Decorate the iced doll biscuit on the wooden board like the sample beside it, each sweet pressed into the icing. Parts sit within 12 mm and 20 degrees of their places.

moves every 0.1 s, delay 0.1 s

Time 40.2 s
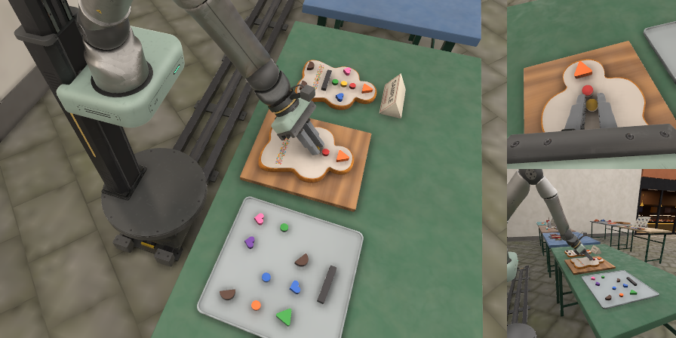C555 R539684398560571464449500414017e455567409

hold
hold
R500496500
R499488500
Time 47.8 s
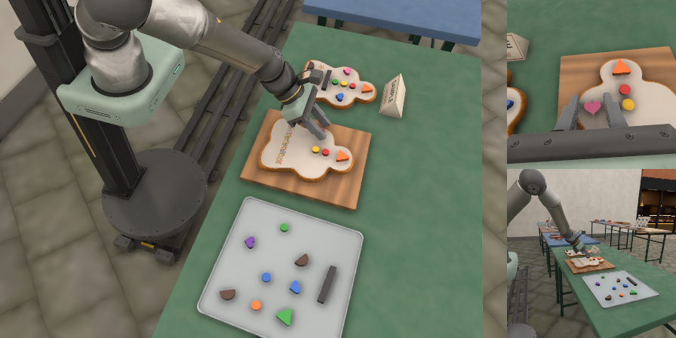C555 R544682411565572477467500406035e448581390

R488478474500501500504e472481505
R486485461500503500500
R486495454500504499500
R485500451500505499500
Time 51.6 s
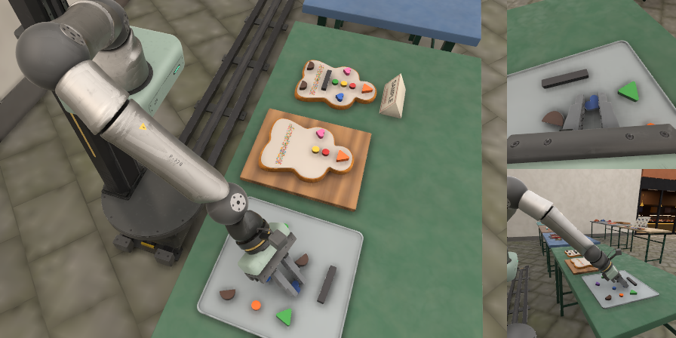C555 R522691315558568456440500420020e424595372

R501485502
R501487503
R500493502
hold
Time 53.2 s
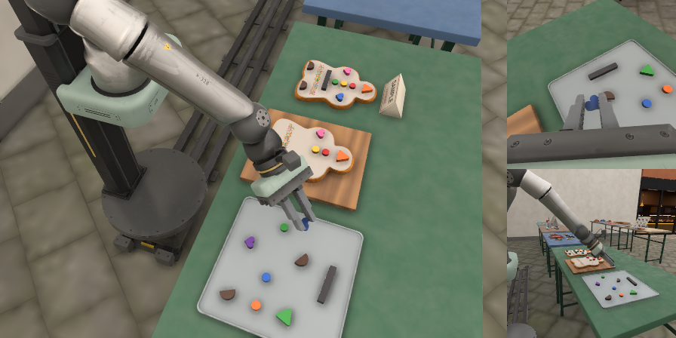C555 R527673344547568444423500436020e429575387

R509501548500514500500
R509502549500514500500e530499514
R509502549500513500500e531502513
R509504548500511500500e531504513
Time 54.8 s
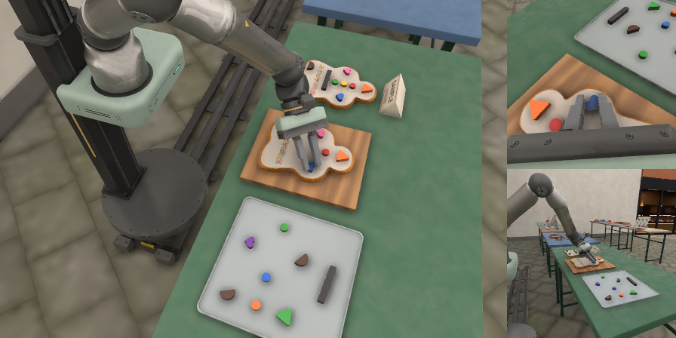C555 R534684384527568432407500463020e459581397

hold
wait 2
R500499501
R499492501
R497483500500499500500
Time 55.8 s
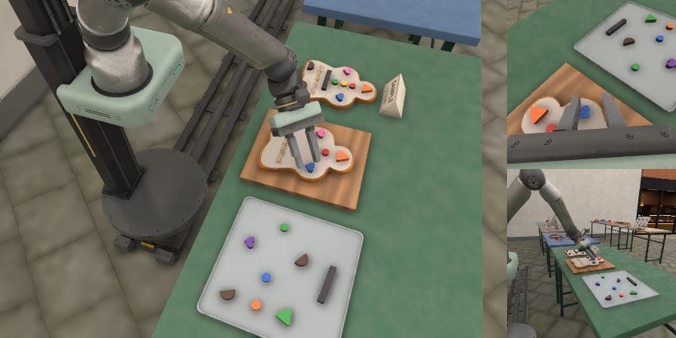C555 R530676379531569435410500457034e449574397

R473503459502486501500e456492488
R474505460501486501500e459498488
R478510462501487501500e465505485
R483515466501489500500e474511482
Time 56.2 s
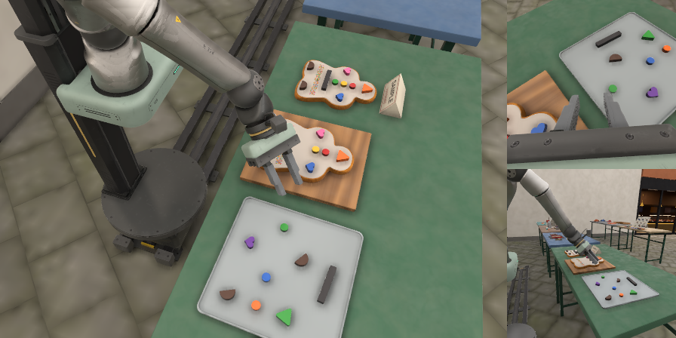C555 R518676362543571444421500439036e430570392

R492517477501493500500e487514483
R500515488e497514487
R502509496
hold
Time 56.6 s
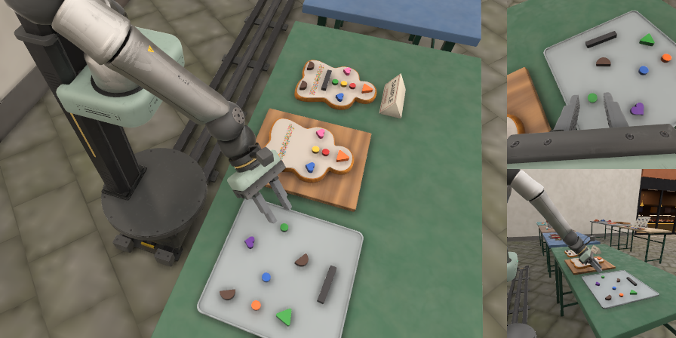C555 R514683352549572450429500430036e423575385

R500500500500500500500
hold
hold
R503504498
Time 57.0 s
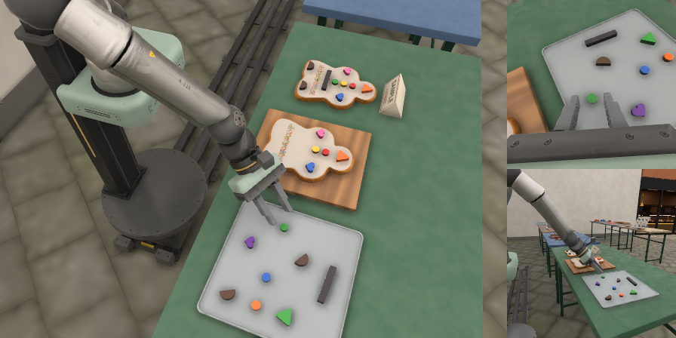C555 R514684351549572450429500430036e423576385

R506509495
R507513493
R507514494
R505512496
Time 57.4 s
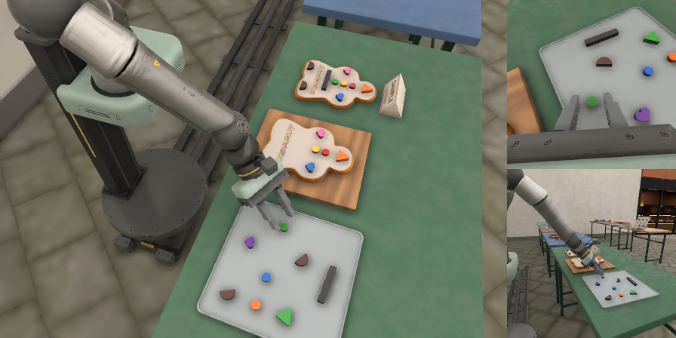C555 R517687349549572450429500430036e425580382

R502509497
hold
hold
R500500501
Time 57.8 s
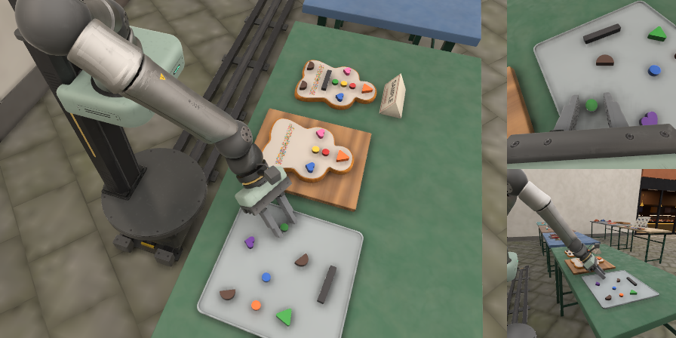C555 R518691348549572450429500430036e427584380

R500500501500500500477
hold
R500500500
hold
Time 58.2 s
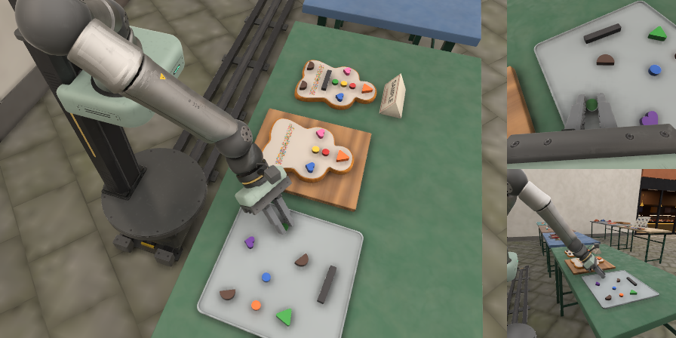C555 R518691348549572450429500430017e427584380

R500497500
R501490500500500500495
R501485502
R501485503
R501490502
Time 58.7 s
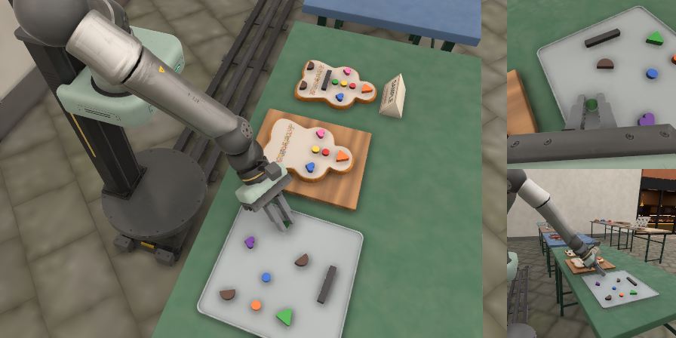C555 R518687348549572450429500430017e427580382

R500495501
R500499500
hold
hold
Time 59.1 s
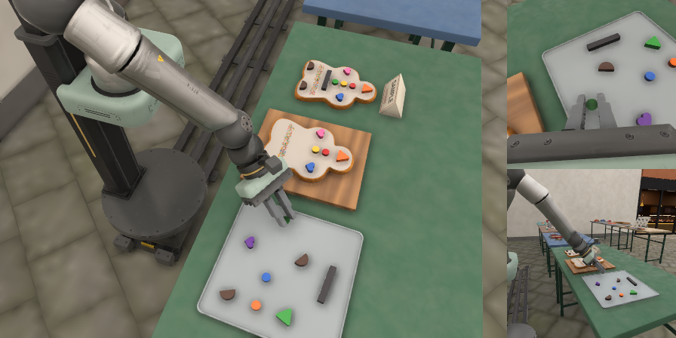C555 R518684349549572450429500430017e427578384

R502494506
R504486514500499500500
R507479525500496500500e500483516
R510477535500494500500e500480519
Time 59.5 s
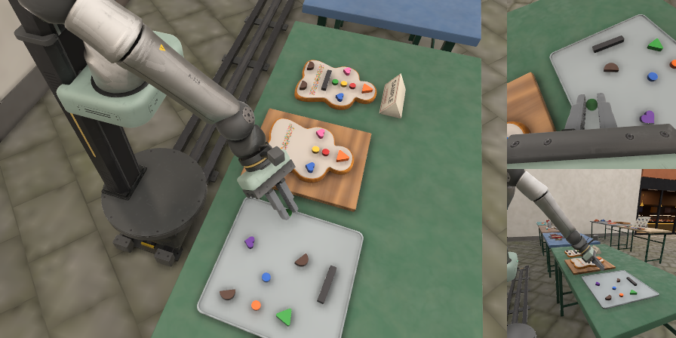C555 R520680353549572451430500429017e427575387

R513481544500492500500
R515488549500491500500
R514495551500491500500
R515500553500491500500
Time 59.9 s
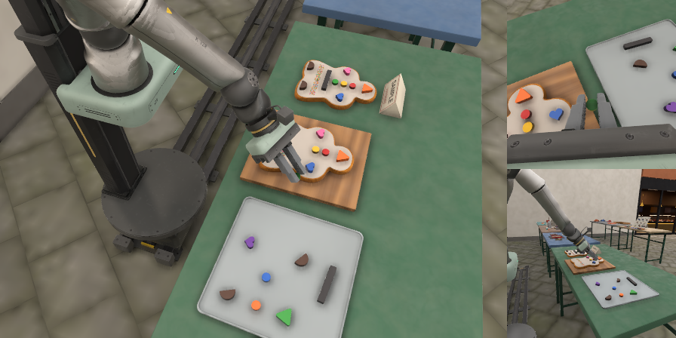C555 R525673373555572457439500421017e429567395

R515504552500492500500e516503501
R515508549501493500500e518508498
R512517537501496500500e522515492
R509524524500498500500e523521487
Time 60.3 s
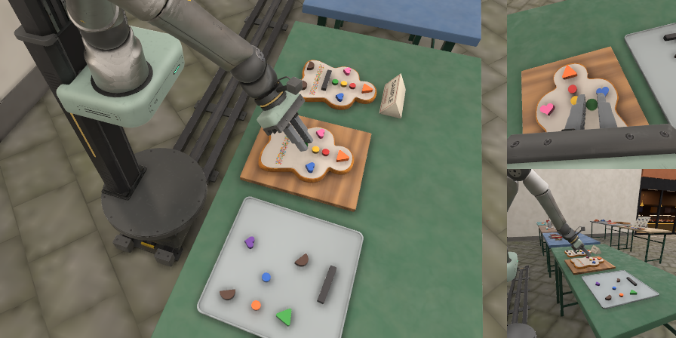C555 R532676395560572464448500414017e436568396

R505521511e517520487
R502514503
R501507500
R500504500
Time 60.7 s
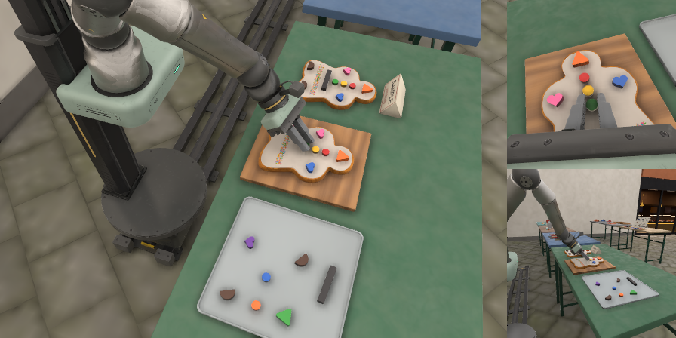C555 R533684400560572465449500414017e443576392

hold
hold
hold
R500500499500500500511
hold
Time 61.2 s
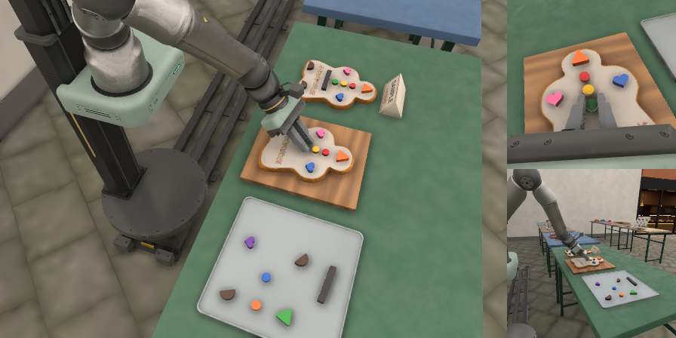C555 R533684400560572465449500414017e444577391

hold
hold
R499495500
R498486500
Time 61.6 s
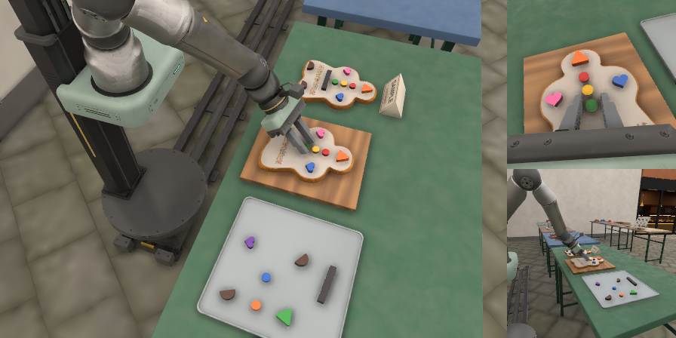C555 R533684400560572465449500414028e444577391

R497479491
R497477474
R498482459500499500540
R498492450500498499540e479501492
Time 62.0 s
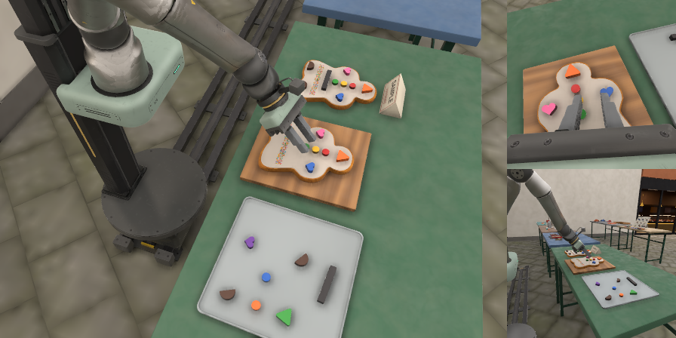C555 R532675392560572465449500414030e438569395

R499500446500498499540e482509484
R499502445499499499530
R499502447499498499500
R499502446500498499500
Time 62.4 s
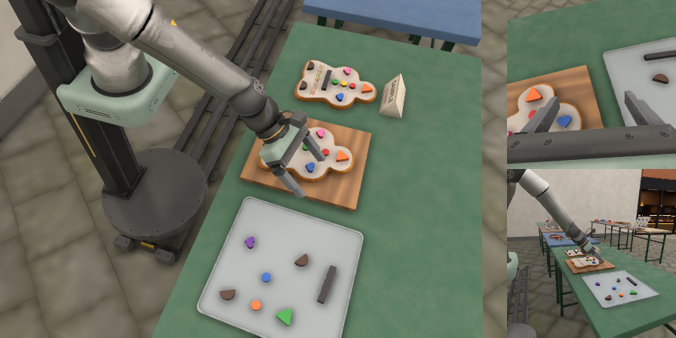C555 R532675368562571466452500413098e430571391

R499502446499498499500
R499502446499498499500
R499502446500498499500
R500502446499498499500
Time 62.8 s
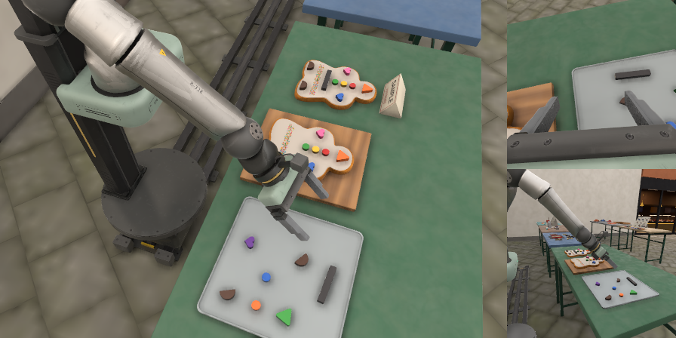C555 R531676344564570468454500411098e429576386

R501505449
R503511452500499499500
R505514464
R505516480
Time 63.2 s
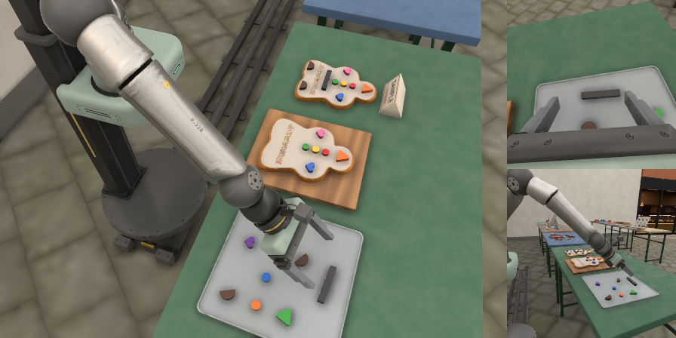C555 R532679322565569469457501410098e435582383

R505512493
R503506498
hold
hold
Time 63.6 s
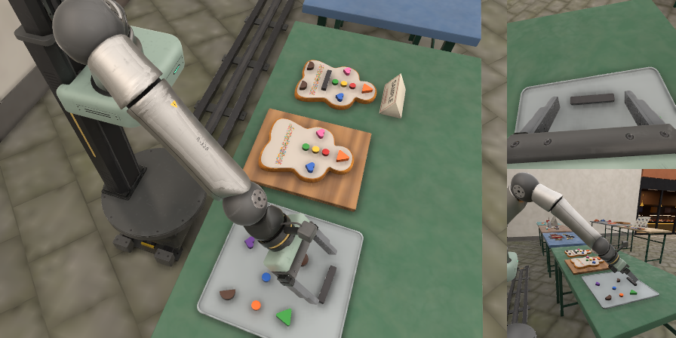C555 R534684319566569469457501410098e438588380

hold
R503504499
R506509497
R509513496
R508514496499500500500
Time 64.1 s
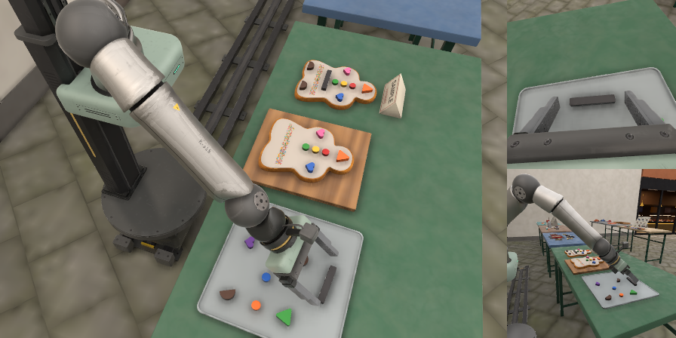C555 R535685318566569469457501410098e439590379

R506512497
R503509499
R502504500
hold
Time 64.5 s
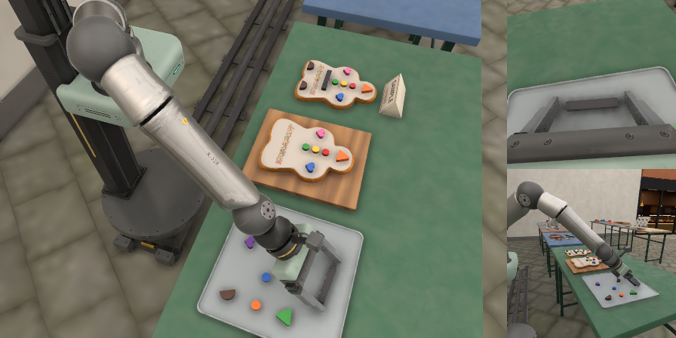C555 R538691317566569468457500410098e441595377

hold
R499500500500500500477
hold
R500500500
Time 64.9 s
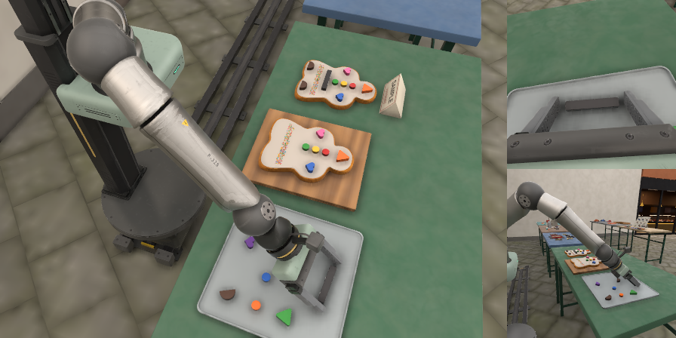C555 R538691317566568468456500410081e441595376

hold
R500499500
R500493500500500500495
R500487501
R500485502
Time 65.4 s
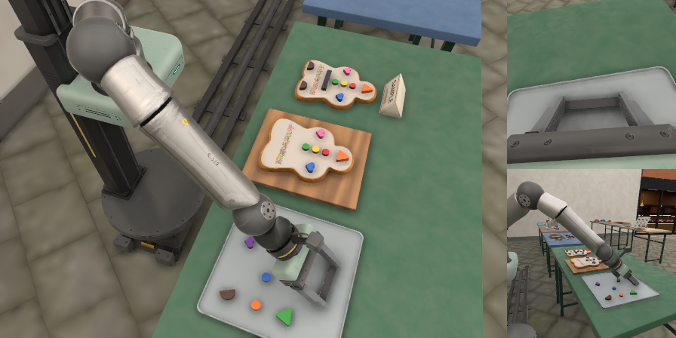C555 R538690317566568468457500410079e441594377

R499487503
R499493502
R500497500
hold
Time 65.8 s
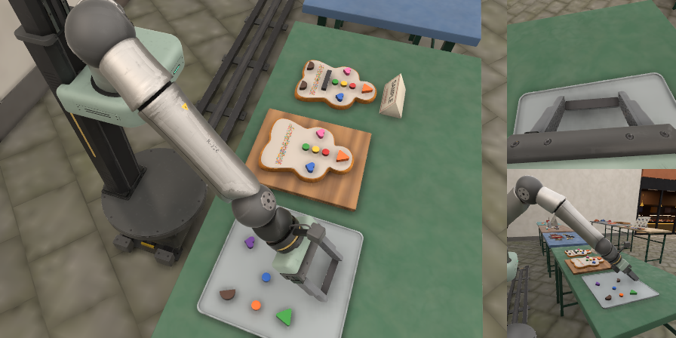C555 R538684318566568468456500410079e442590380

R500500500
R500499501
R499494506
R498488513
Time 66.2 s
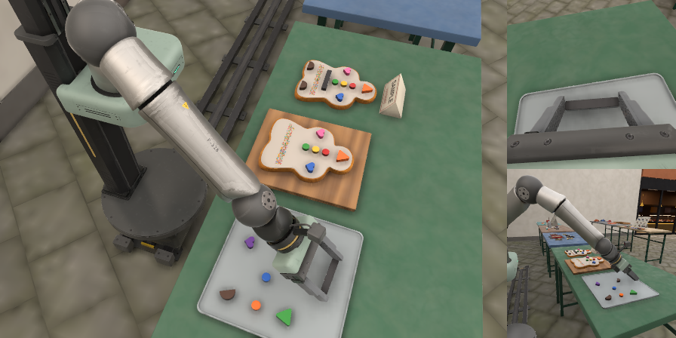C555 R538684318566568468456500410079e442590380

R497480524500499500500
R496477534
R495480543501498500500
R494487548501497501500
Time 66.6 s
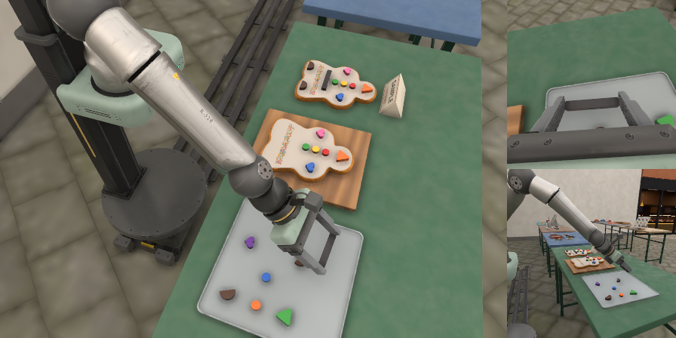C555 R536675331566568469457500410079e437581384

R493494550500497501500
R493499551500497500500
R493500551500497499500
R494500552501497500500
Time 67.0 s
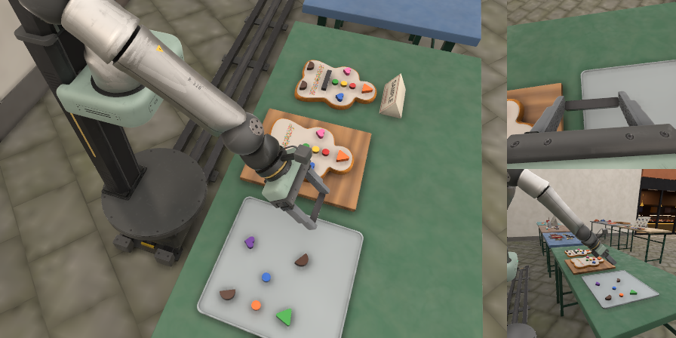C555 R533673353567569472461500408079e428575386

R494501552501497500500
R494501551500497500500
R493501551500497500500
R494501551500497500500
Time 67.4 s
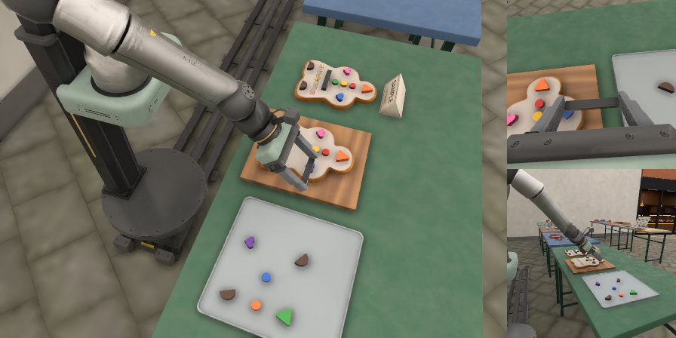C555 R530673376568569475465500406079e422574386

R494504550500498500500
R494508549
R497516538501499500500
R499523525
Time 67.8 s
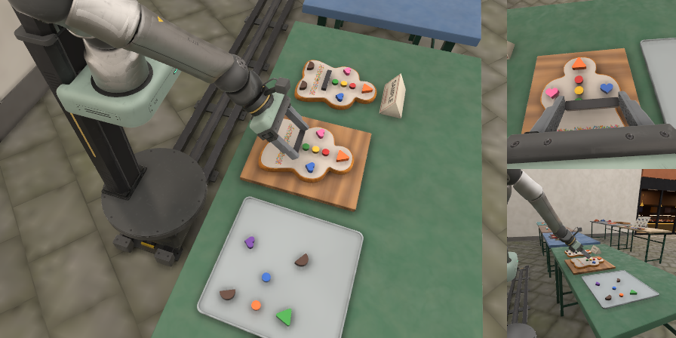C555 R527676398569569476468500405079e424574386

R500521512
R501514504
R501508500
R500504499
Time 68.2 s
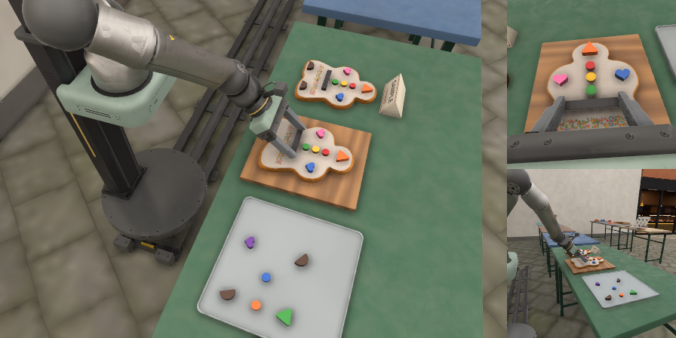C555 R528684402569569477468500405079e429583381

hold
hold
hold
R500500500500500500511
hold
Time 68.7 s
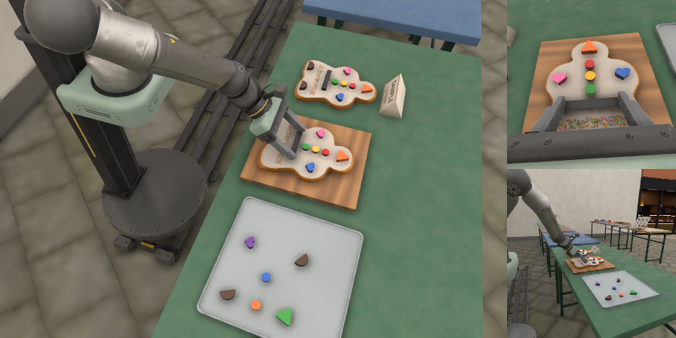C555 R527684402569569477468500405079e430583380

hold
hold
R500495500
R498487500
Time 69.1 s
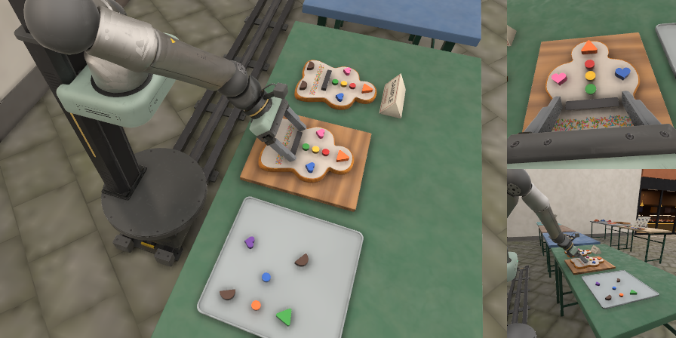C555 R527684402569569477468500405090e430584380

R496480491500502501500
R495477475500504501500
R495483460501507501460
R495493450502512502500
